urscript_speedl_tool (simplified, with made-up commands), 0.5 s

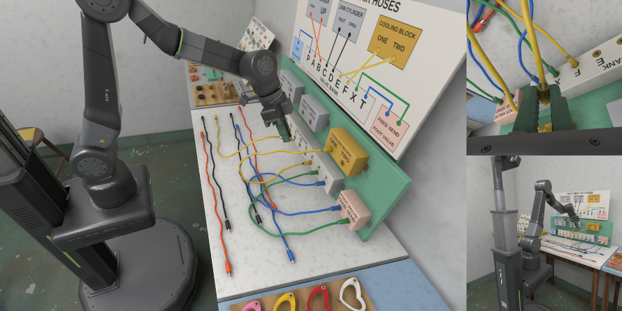R 160 444 568, 43 89 -17, 36 0 93, 12. Base. Camera 1439, 0 68 74, 100 0 0

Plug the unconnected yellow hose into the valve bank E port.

speedl(in_tool([0.053, 0.111, 0.130, -0.33, -0.01, -0.63]), a=5)
rq_move(255)
set_base([0.000, 0.000, 0.000])
